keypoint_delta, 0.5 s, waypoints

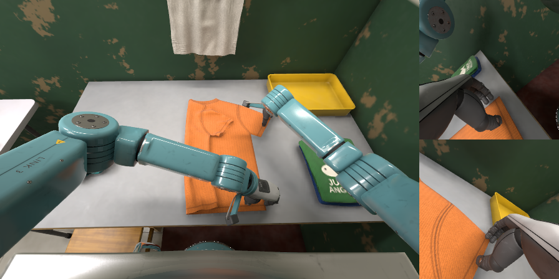R 227 563 478, 0 100 0, 47 0 88, 41, tips 15 19 124, 21 75 125, 4 75 125. L 146 565 154, -1 100 0, -100 0 -8, 37, tips 15 -21 124, 21 -73 125, 4 -73 125. Base. Head 0 56. Camera 593, 0 83 56, 100 0 0

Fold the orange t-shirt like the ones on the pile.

R500511500501500504497500496t500500500i500500500m500499500 L501510499495500500504500501t500500500i500500500m500500500 B500500500
